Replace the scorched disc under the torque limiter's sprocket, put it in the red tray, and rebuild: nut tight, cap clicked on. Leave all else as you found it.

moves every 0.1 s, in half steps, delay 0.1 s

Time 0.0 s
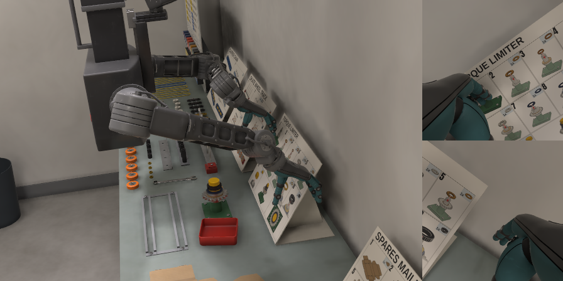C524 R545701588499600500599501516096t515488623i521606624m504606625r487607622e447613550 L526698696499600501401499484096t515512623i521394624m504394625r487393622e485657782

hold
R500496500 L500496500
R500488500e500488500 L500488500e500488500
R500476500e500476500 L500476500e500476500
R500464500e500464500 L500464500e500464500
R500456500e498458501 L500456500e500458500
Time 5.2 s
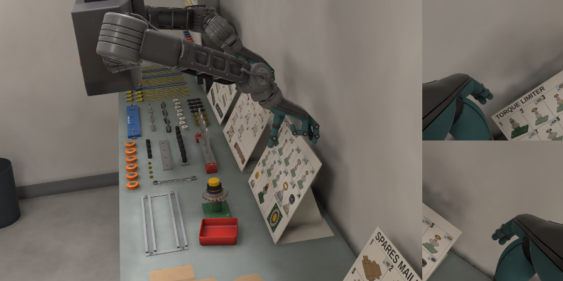C524 R543658591497600499598503520096t515488623i524605624m506606625r490540566e448567550 L526651696499600501401499484096t515512623i523394624m506394625r490460566e485610782

R455578553497474511500e512564485
R445586567497468511500e516574488
R434590579497462511500e511584488
R425592589497458511500
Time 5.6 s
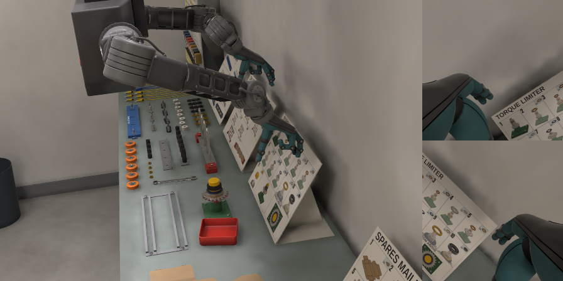C524 R533674602490599496592511539096t515488623i524605624m506606625r490540566e450580547 L526651696499600501401499484096t515512623i523394624m506394625r490460566e485610782

R419586597501456509500
R417576605501456506500
R416564608504456502500
R416552611504456500500e489610516
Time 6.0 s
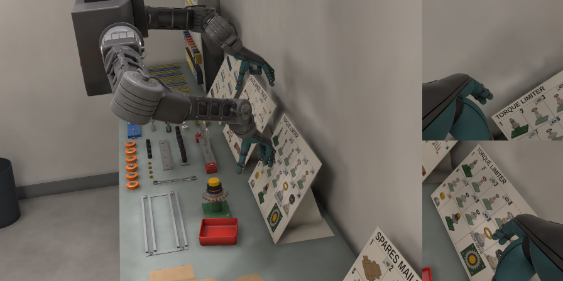C524 R516691623487599492574515565096t515488623i524605624m506606625r490540566e451601546 L526651696499600501401499484096t515512623i523394624m506394625r490460566e485610782

R420538606508458497500e483604522
R427526602509462495500e479600527
R436514594507466493500e477592531
R442504585506472491500e476580534
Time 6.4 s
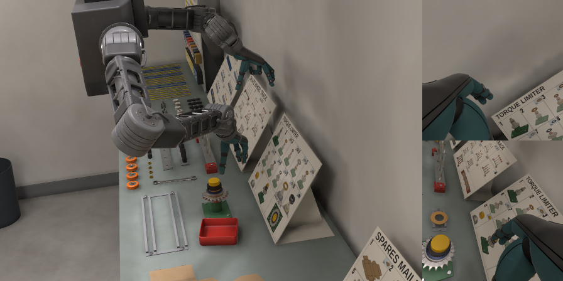C524 R500698645491599494553509584096t515488623i524605624m506606625r490540566e448623551 L526651696499600501401499484096t515512623i523394624m506394625r490460566e485610782

R451498573509476492500e478564533
R461496559507482493500e479554527
R472494546506486494500e481542523
R481494533504490495500e487530517
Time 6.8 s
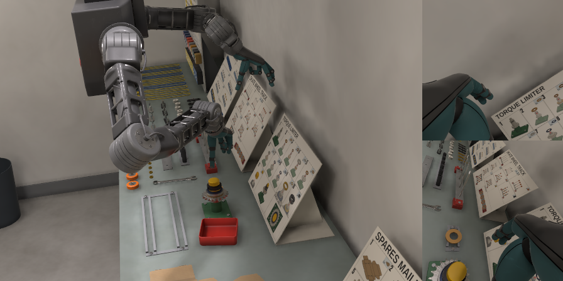C524 R491698659498600498539502592096t515488623i524605624m506606625r490540566e443637557 L526651696499600501401499484096t515512623i523394624m506394625r490460566e485610782

R490494518502494496500e492516510
R497498507
hold
hold
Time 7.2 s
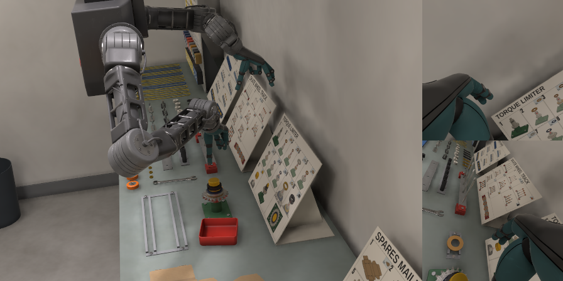C524 R489697663500600500536500593096t515488623i524605624m506606625r490540566e441642560 L526651696499600501401499484096t515512623i523394624m506394625r490460566e485610782

hold
R500516500t500505501i500493501m500494500 L487512510499508498500
R500536500t500512501i500485501m500488500 L475524520499516498500
R498554501t500513501i500486501m500488500 L458544535500526500500
R499558498t500513500i500489500m500488500 L447556544500534500500
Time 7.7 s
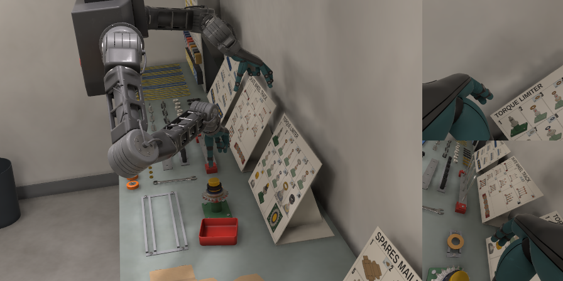C524 R489700663500600500536500593090t515493624i524597626m506600625r490540566e441643560 L524653698500600500401500490096t515512623i523394624m506394625r490460566e482611786

R500552500t500512500i500491500m500488500 L437568553500540500500
R498542501t500506500i500497500m500490500 L430572558500544500500e418510591
R500524500t500506500i500496500m500495500 L433576558500546500500e410504586
Rt500505500 L437578558500546500500e406502577
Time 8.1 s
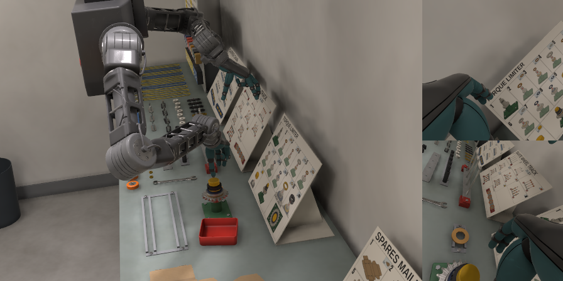C524 R489711663500600500536500593062t515508624i524585626m506585625r490540566e439646562 L511666708500600500401500517096t515512623i523394624m506394625r490460566e469615803

Rt501518498i499491499m500493498r500500497 L440582556500546500500e407498567
Rt500506500i500498500m500496500r500500499 L443584556500546500500
Rt500496500i500501500m500501500 L438582560500546500500
Rr500500501 L429578563501544502500
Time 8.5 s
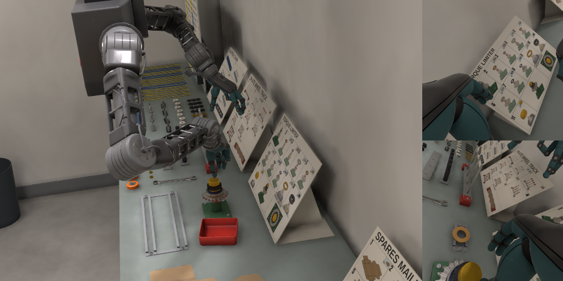C524 R489712663500600500536500593043t516521624i523579625m506579624r490540565e439646563 L498683720500600500412500548096t515512623i523394624m506394625r490460566e450614817

Rr500500501 L417568561501544502500
L414560558500546500500
L422558553500544500500
L439558550500538500500
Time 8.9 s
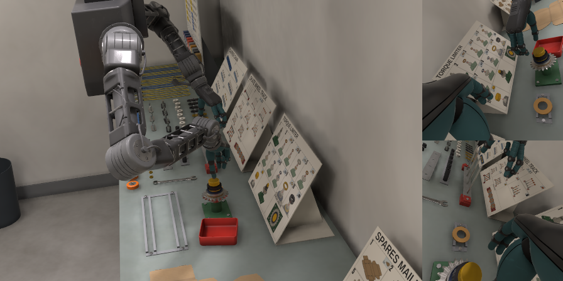C524 R489712663500600500536500593055t515512624i523582625m506583625r490540566e439646563 L482697732500600500432500574096t515512623i523394624m506394625r490460566e431611825

L457546536500528500500
L471532525500520500500
L484516512
L496506505
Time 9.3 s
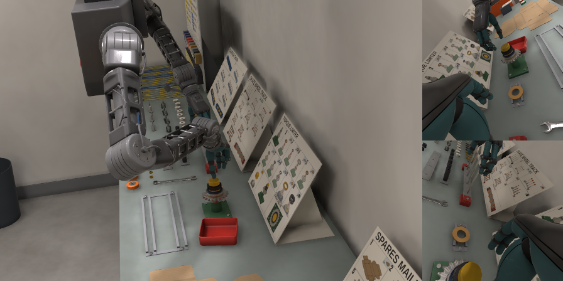C524 R489712663500600500536500593056t515512624i523582625m506583625r490540566e439646563 L472707740500600500450501586096t515512623i523394624m506394625r490460566e425608827

hold
hold
R492514498
R483528496
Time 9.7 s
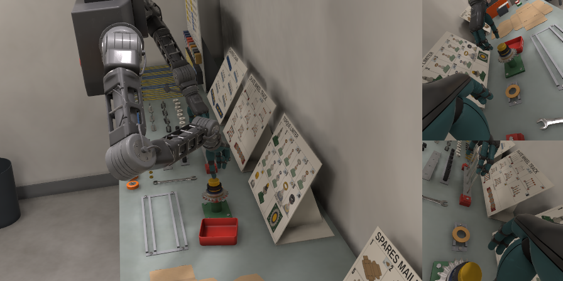C524 R489712663500600500536500593056t515512624i523582625m506583625r490540566e439646563 L471708741500600500451500587096t515512623i523394624m506394625r490460566e425607827

R480536494
R482534494
R491528496 L502500499500502500500
R494520499 L500500500
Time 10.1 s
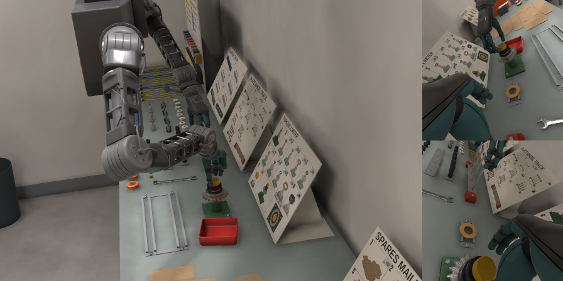C524 R485719661500600500536500593056t515512624i523582625m506583625r490540566e436646563 L471708741500600500451500587096t515512623i523394624m506394625r490460566e425607827

R500510500
hold
hold
hold
Rt500513500i500488500m500488500
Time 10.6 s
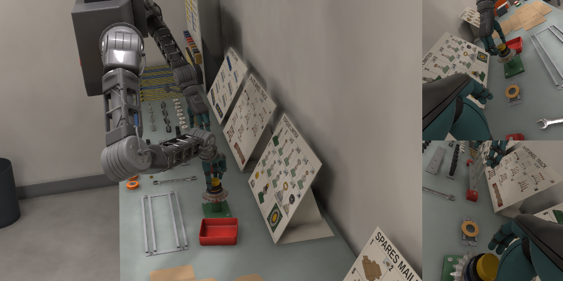C524 R485721661500600500536500593056t515512624i523582625m506583625r490540566e436647563 L471708741500600500452500588096t515512623i523394624m506394625r490460566e425607827

hold
Rt500512500i500488500m500488500
Rt500499500m500495500
Rt500497500i500499500m500496500
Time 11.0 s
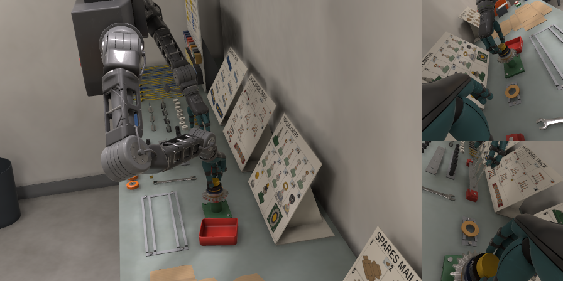C524 R485721661500600500536500593034t515521625i523570626m506571625r490540566e436647563 L471708741500600500452500588096t515512623i523394624m506394625r490460566e425607827

Rt500508498i500495499m500497499
Rt502529492i498486496m500488496r500500498
Rt505545482i497477492m499480491r500500497
R500496500t506548477i497474490m499477489
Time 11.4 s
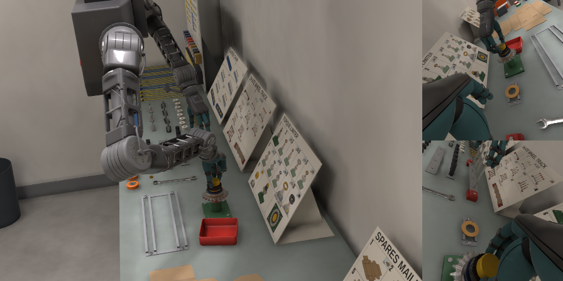C524 R485721661500600500536500593031t515522624i524568626m506568625r490540566e436647563 L471708741500600500452500588096t515512623i523394624m506394625r490460566e425607827

R500490500t507548476i497473489m499476488r500500497
R501482502i496472489r500500497
R499476503t507545479i495474490m500477490
R498472501t507540483i496477492m502483493r500500497
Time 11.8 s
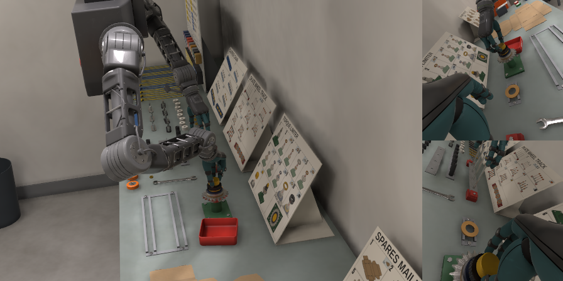C524 R485720661500600500536500593027t514524624i525567625m503565624r490540561e436647563 L471708741500600500452500588096t515512623i523394624m506394625r490460566e425607827

R500468500t504534487i498480493m503486494
R494462501t502526492i498483495m502490496r500501497
R482462504501502502500t501518496i497488497m502494498r500501497
R459480509501506502500t500514497i497490497m501495498
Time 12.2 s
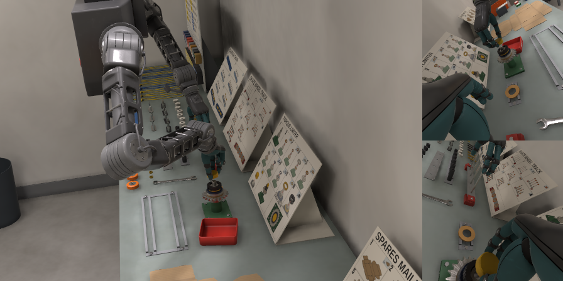C524 R484713662500600500536500593028t516524624i525568626m505566625r490541558e436644561 L471708741500600500452500588096t515512623i523394624m506394625r490460566e425607827

R434508515500510500500t501513497r500501498
R410530523500512500500t501517496i497488497r500502499
R400540524500514500500t502525493i497485496m500490497e399520527
R403548525500514500500t503533489i497481494m500486495
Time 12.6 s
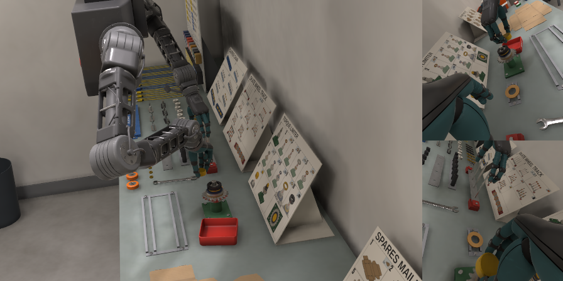C524 R472713665500600500541500591030t515522624i525568625m506566625r490542555e427645562 L471708741500600500452500588096t515512623i523394624m506394625r490460566e425607827

R410558523500512500500t504535488i497480493m500485494
R424568519499510498500t504534488m500486494
R438578515t504532489m500487495
R455582511500504500500t504531490i496481494m500488495
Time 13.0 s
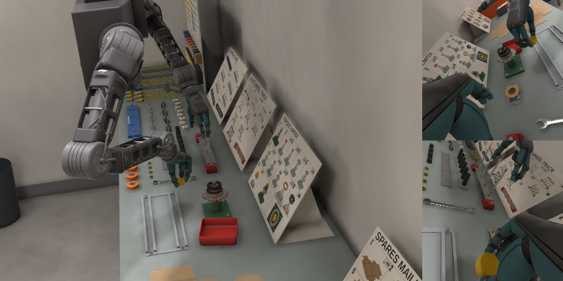C524 R454724669500600500550500587029t515523624i525567626m506566625r490543555e407648570 L471708741500600500452500588096t515512623i523394624m506394625r490460566e425607827

R475582506t504529491i496482495m500489496
R488572503500502500500t504531490i496481494m500488495
R497558499t503527491i496483494m501490496
R500542500t503524493i497484495m501491497
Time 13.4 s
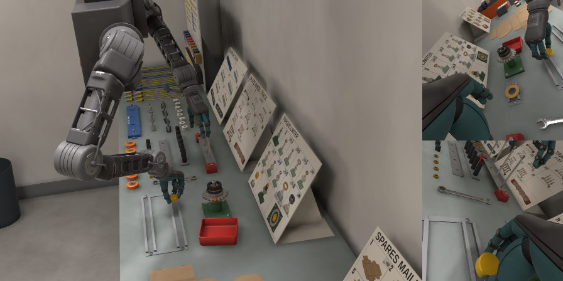C524 R447739671500600500551500586029t515523624i525568626m505566625r490543555e401652577 L471708741500600500452500588096t515512623i523394624m506394625r490460566e425607827

R502530499t503523493i497485495m501492497
R500518500
Rt502523494
Rt503528492i497484495m500490496
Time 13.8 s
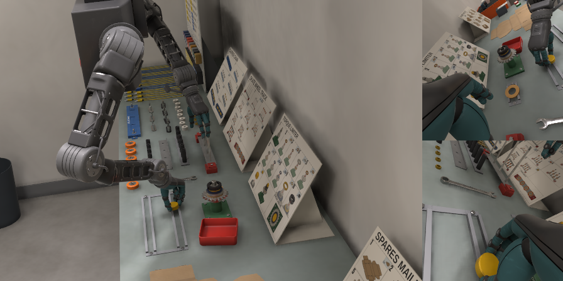C524 R447747671500600500552500586030t515522624i524567626m506566625r490543555e402654579 L471708741500600500452500588096t515512623i523394624m506394625r490460566e425607827

Rt504535488i497480493m500487495
Rt504539485i496478492m500484494
Rt502521495i498488497m500492497
Rt500499500i499500500m500501500
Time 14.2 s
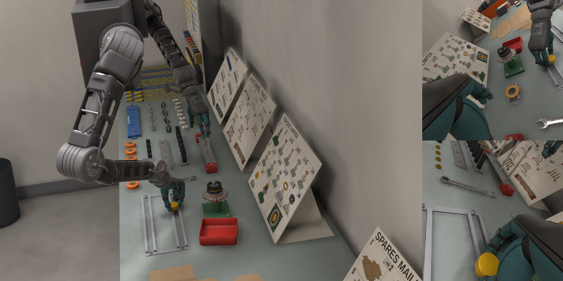C524 R447747671500600500552500586029t515523624i524567626m506565625r490543555e402654579 L471708741500600500452500588096t515512623i523394624m506394625r490460566e425607827

Rt500497500i500502500m500503500
Rt500496500i500504500m500504500
Rt500490500i500512500m500512501r500499503
Rt500480499i500523499m501524500r500499505
